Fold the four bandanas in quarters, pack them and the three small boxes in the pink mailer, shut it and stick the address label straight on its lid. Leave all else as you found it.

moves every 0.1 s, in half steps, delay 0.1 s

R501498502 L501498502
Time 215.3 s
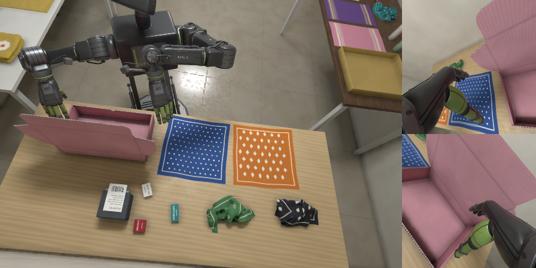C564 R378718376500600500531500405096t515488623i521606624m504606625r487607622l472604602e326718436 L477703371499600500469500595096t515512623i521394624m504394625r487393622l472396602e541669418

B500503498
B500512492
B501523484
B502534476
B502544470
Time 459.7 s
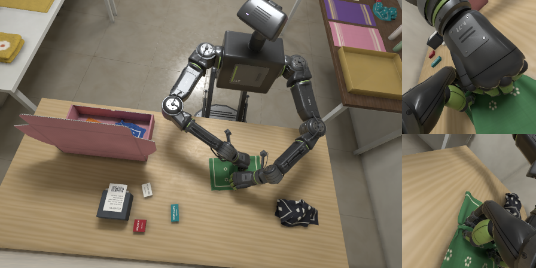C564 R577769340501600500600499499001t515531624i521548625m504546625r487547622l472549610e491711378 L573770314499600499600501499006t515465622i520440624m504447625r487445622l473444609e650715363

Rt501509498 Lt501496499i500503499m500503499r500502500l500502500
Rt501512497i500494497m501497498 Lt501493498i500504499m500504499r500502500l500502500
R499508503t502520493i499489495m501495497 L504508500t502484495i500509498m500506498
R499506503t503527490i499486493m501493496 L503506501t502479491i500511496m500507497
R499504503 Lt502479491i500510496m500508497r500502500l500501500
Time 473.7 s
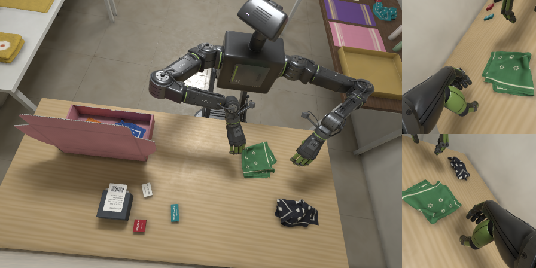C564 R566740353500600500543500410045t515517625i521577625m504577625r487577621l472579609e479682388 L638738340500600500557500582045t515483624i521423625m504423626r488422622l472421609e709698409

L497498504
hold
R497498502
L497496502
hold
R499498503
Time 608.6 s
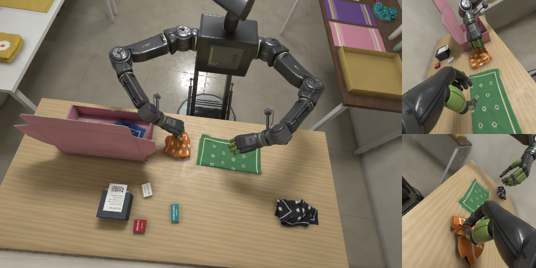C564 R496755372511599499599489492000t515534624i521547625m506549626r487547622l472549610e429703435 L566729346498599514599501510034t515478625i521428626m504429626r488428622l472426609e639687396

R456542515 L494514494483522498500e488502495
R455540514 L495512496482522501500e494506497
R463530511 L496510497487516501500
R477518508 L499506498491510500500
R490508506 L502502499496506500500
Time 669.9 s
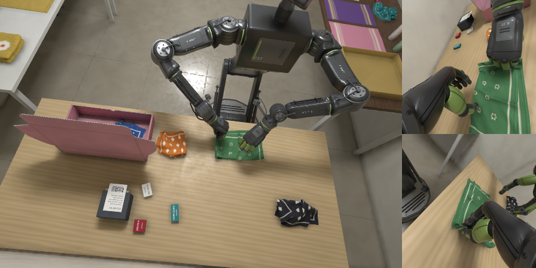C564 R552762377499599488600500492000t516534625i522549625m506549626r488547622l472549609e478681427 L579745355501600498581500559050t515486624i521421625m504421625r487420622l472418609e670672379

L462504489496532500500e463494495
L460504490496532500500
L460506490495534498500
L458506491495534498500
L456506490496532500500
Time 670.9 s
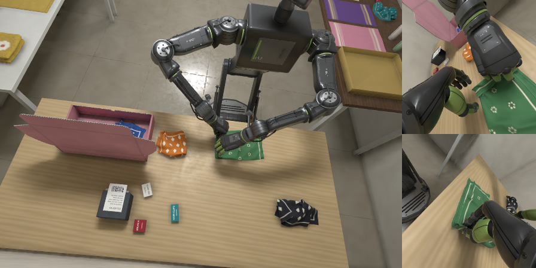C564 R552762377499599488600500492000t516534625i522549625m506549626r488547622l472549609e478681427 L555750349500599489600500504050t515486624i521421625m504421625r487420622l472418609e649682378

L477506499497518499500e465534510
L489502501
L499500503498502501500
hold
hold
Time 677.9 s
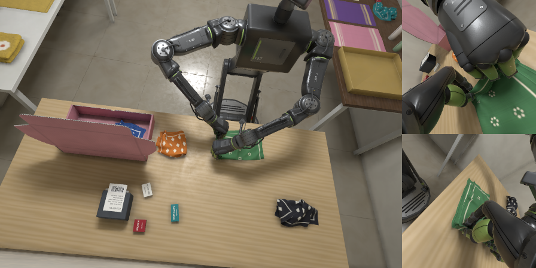C564 R552762377499599488600500492000t516534625i522549625m506549626r488547622l472549609e478681427 L550764348499599488600500493000t515462625i520448626m503450626r488453621l472451609e639698383

R516468500503500498500 L514466501505500502500
R522466502505500497500 L520462503
R526470502506498499500 L527466503503500501500
R530474501504496500500 L531472503504498500500
R535476501 L536476503504496500500
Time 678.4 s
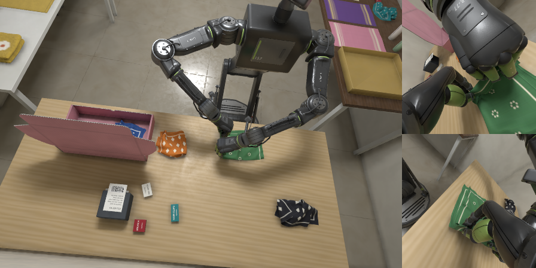C564 R558754377500600492600499494000t516534625i522549625m506549626r488547622l472549609e480678424 L555755348499600491600501493000t515462625i520448626m503450626r488453621l472451609e646694380

R538478502502496499500 L540478503503496501500
R540482503502496499500e518488471 L545482503503496501500e539484492
R542486502503496501500 L545484503504496500500
R542490502503496501500 L545488503
R540494503502496499500 L545494503502496499500
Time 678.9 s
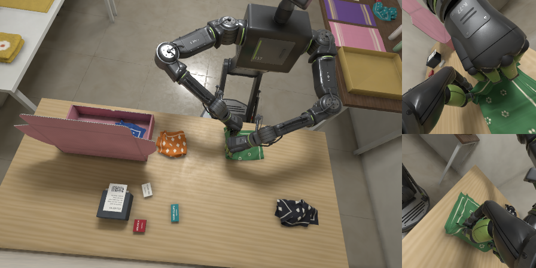C564 R568750377500600495600499497000t516534625i522549625m506549626r488547622l472549609e485676417 L567751349499600494600501497000t515462625i520448626m503450626r488453621l472451609e659691379

R541500504502496499500 L545500503503496501500
R541504504502496499500 L546504504504496500500
R543508503503496501500 L546506504
R543510503 L544508505503496501500
R540512503502496499500e530504467 L543510503503496501500
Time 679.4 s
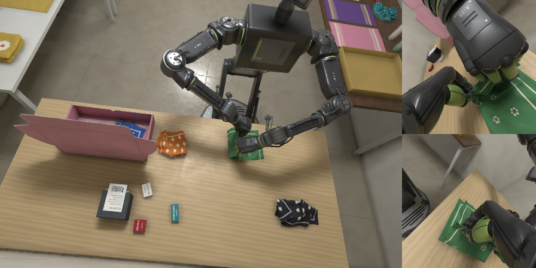C564 R579752378501600497600499501000t516534625i522549625m506549626r488547622l472549609e492677408 L579753349499600497600501501000t515462625i520448626m503450626r488453621l472451609e670692380

R536514503502496499500 L543512503502496499500
R534516504502496499500 L539514504502496499500
R534518504 L536518503
R531520503500498500500 L534520504503498501500e522506506
R530526504501496502500 L532524505e520508507
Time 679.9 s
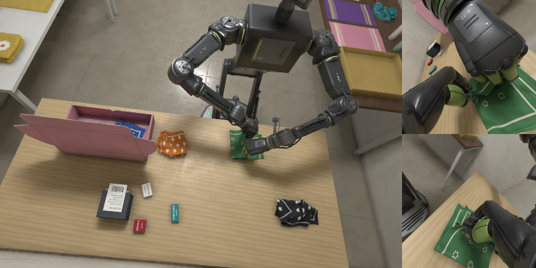C564 R588757378501600499600499504000t516534625i522549625m506549626r488547622l472549609e500679402 L589758350499600499600501504000t515462625i520448626m503450626r488453621l472451609e679694382

R530530504 L531528503502496499500
R527532503500498500500 L529532502502496499500
R520526503502498499500 L522526502
R513518502 L515516503
R506508503 L508506502
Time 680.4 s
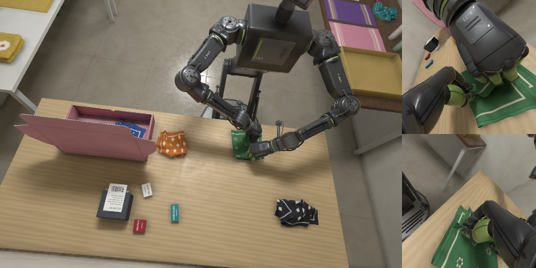C564 R595765379501600501600499506000t516534625i522549625m506549626r488547622l472549609e506685398 L596765350499600500600501506000t515462625i520448626m503450626r488453621l472451609e683697384

hold
hold
L499498503
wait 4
R498500501 L499498503
hold
hold
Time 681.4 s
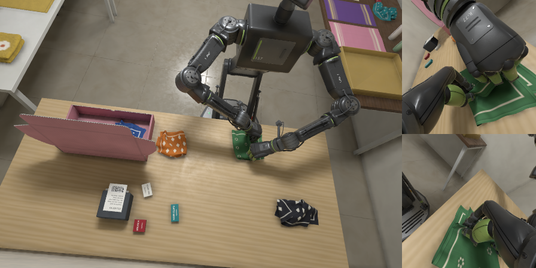C564 R595766379501600500600499506000t516534625i522549625m506549626r488547622l472549609e506685398 L596765350499600500600501506000t515462625i520448626m503450626r488453621l472451609e683698384

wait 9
R508494502 L505494502
R515492503 L510492501
R518492504e513490490 L513494502
R515496503 L511496503
R506504503 L504504503
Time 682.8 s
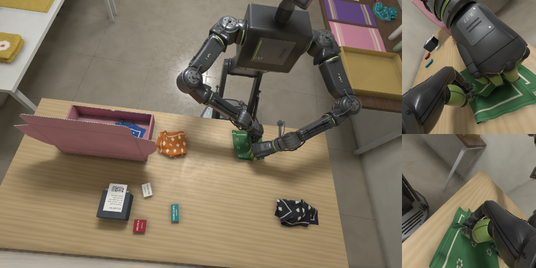C564 R597765379501600500600499506000t516534625i522549625m506549626r488547622l472549609e509683396 L598765350499600500600501506000t515462625i520448626m503450626r488453621l472451609e685697385

R499512503 L498512501
R495516503 L495516503
R494514501 L495512503
L497506502
hold
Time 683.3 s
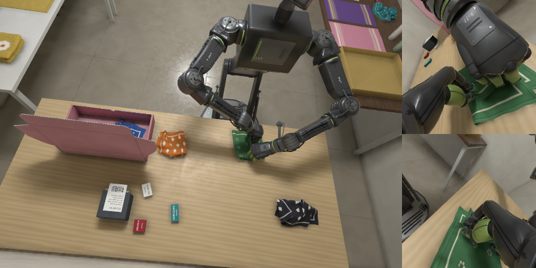C564 R597768379501600500600499506000t516534625i522549625m506549626r488547622l472549609e509686396 L597768350499600500600501506000t515462625i520448626m503450626r488453621l472451609e684699385

hold
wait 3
R499500503 L501500502
R499502503 L501502502
hold
R502502503 L499500503
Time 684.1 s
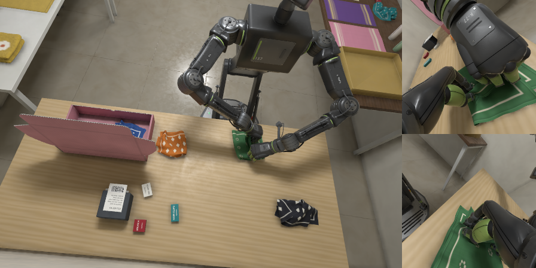C564 R597768379501600500600499506000t516534625i522549625m506549626r488547622l472549609e509686396 L597768350499600500600501506000t515462625i520448626m503450626r488453621l472451609e684700385

hold
R501502502 L499502503
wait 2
Ri497483492 Li499520492
Rt502521491i498492496m499498497r499506501l498506501 L504502503t502479491i500511496m501502498r499493501l499494501
R504500503t500500498i499511500m498510499r499516502l497519502 L506502503t500502498i501491500m501490499r499483502l498484502
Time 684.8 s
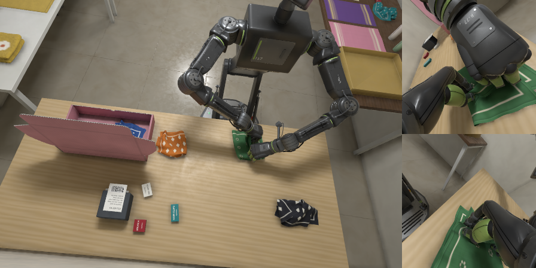C564 R597769379501600500600499506000t515534625i521550625m506549626r488547622l472549609e509686396 L597768350499600499600501506000t515462625i520448626m503450626r488453621l472451609e684700385

R506500503t500482500i500524501m498527500r499526501l499526500 L508500502t500519499i501475500m500477501r499474501l500472500
R506500503t500477501i500525500m499526501r500526500l502523499 L508500502t500524500i499475500m500474500r500474500
R505498502t500478500i500520499m500517500r501516498 L506498503i499483499r501484499
R504500503t500486499i500516498m500508500r501507498l502507499 L506498503t500509500i500492499m500489499r501493499l501493499
R504500503t500492499i499511498 L505496502t500502500i500497499m500496499
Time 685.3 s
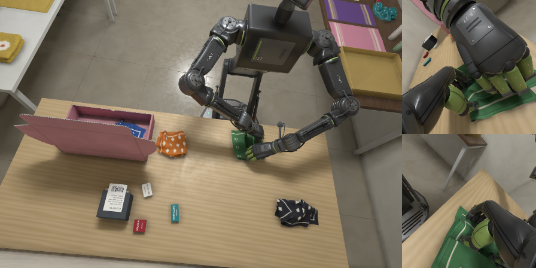C564 R598769379501600500600499506050t515513624i521579625m504577625r487578622l472579610e510686396 L599769350499600500600501506047t515485624i521423626m504422625r487422622l472421609e685700386

R504498503t500499500i500502500 L505496502m500499500
R505498502t500502501i500496501 L508498502m500501500
R505498502t500507501i500497502m500499500r500496500l500496500 L508498502
R505498502t500512500i500496501m500497500 L506500503
R505498502t501517498i500494500m500496499 L505502502
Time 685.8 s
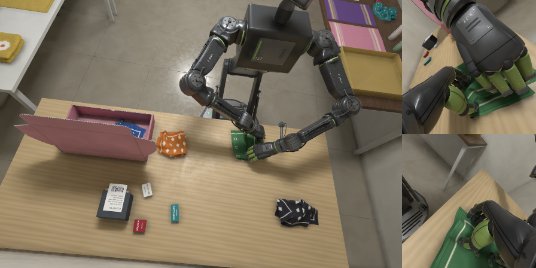C564 R600769379501600500600499506047t515516624i521580626m504577625r488576621l473577609e511686395 L601769350499600500600501506049t515485625i521421625m504421625r487421622l472419609e687700387

R505498502i500494499m500496499r500497500l500498500 L505502502
R505500502t500506499m500496500r500496500l500496500 L506502503
R504500503t499500501i500498500m500496501r500495500l500495500 L506502503
R505498504t499497501r500495500l500495500 L508502502
R505498504m500498500 L508502502
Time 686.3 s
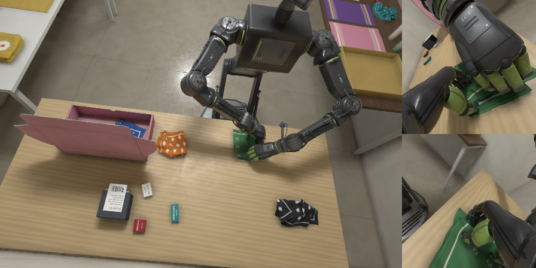C564 R601769379501600500600499506030t516527623i521573625m504571625r488570621l473572609e512687395 L602769350499600499600501506049t515485624i521421625m504421625r487421622l472419609e688700387

R505498502i500499500m500498500r500497500l500497500 L508502502m500501501
Lt499500500i501501501
Rt500499500
Rr500499500l500499500
Li500502500
Rt500499501
Ri500501500 Li500502499m500501500
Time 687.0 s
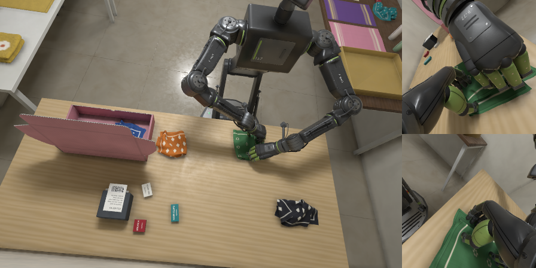C564 R602769379501600500600499506032t515524624i521572625m504569625r488566621l473568609e513687394 L603769350498600499600502506048t515485624i521422626m504421626r487421622l472419609e689700387

Lt500504500i500497499m500497500r500496500l500496500
R499490503t500497500i500502500m500503500r500503500l500503500 L504492503
R499478503t500492500i500506500m500508500r500510501l500509500 L502480503t500504500i500496500m500496500
R501464502t500488500i500508500m500512500r500515500l500515500 L498466501
R499456503i500507500m500510500 L500456500m500499500
R493456504r500507499 L507454501
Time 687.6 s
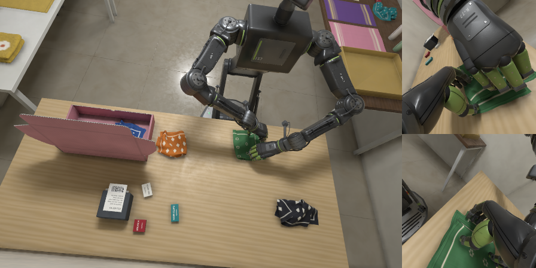C564 R602763379501600500600499506049t515515624i521580625m504579625r488578622l473580610e512684394 L604764350499600499600501506056t515489624i521418625m504417626r487418622l472415609e690699387

R489460504r500503500l500503500 L514456497
R488468502e490482506 L516466496
R489478501e493486504 L511474496
R494490501 L506486499
R497498504
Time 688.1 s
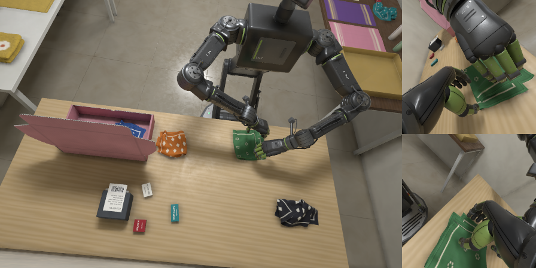C564 R599755380501600500600499506055t515512624i521582625m504582625r488583622l473585610e508678396 L607756349499600500600501506056t515489624i521418625m504417626r487418622l472415609e693694388

R499496503
hold
Lt500495500i500505500m500505500r500505500l501505500
R492498502 L504496507500506500500t500488500i500512500m500512500r500512500l501512500
R481496503 L507492512500512500500t500488500i500512500m500512500r500512500l500512500
R472492504 L512488518500520500500t500499500i500501500m500501500r500506500l500506500
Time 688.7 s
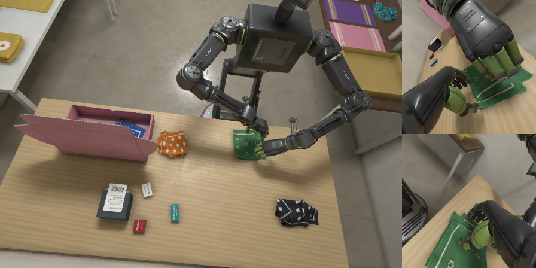C564 R597755380501600500600499506055t515511624i521582625m504582625r488583622l473585610e506678398 L608755350499600500600501503041t515482625i521426625m504425626r487425622l473423609e694694388

R465490503500502500500 L514488524502526499500t501490498i500505499m500503499r500504500l500504500
R463492503 L515490526502528499500t500497500i500503500m500503500l500502500
R463492503498502501500 L515492526500530500500m500505500e503498501
R465492503 L512492525500530500500t500495499i500503499m500502499e499494498
R468492504501502502500 L508494527501528497500t500499500i500501500m500501500
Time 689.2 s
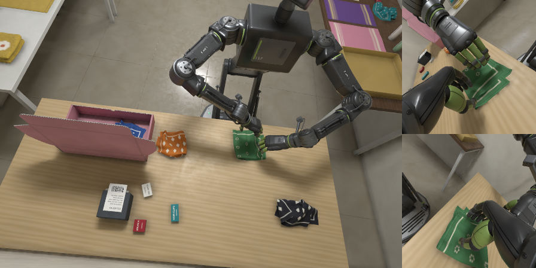C564 R588753380501600500600499505055t515511624i521582625m504582625r488583622l473585610e498678404 L611753356499600500597501477029t515475624i521432625m504431626r487431622l472429609e695693389

R470492503501502502500 L507496528501528497500t500501500
R471492502 L505496529500530500500t500503501i500499501
R472492504500502500500 L504498532500530500500
R473494506e482494517 L502500533502528499500
R473494506 L502504533502528499500
